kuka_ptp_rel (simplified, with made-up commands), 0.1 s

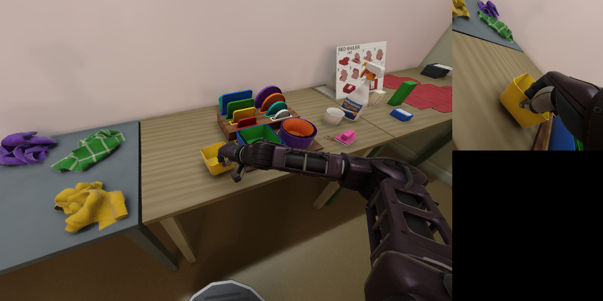R joints 70 47 -84 116 37 -46 48, 517 -42 66, 22 17 -96, 77 57 28, 0, tips 13 36 105, 17 47 106, 4 45 105, -11 41 103, -23 42 92. Torso joints 576. Base. Head -6 45. Camera 132 -11 519, 70 -7 -71, -11 -99 0

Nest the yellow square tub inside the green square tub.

PTP_REL {A1 2.33, A2 1.26, A3 0.15, A4 0.50, A5 3.08, A6 -0.38, A7 -1.07}
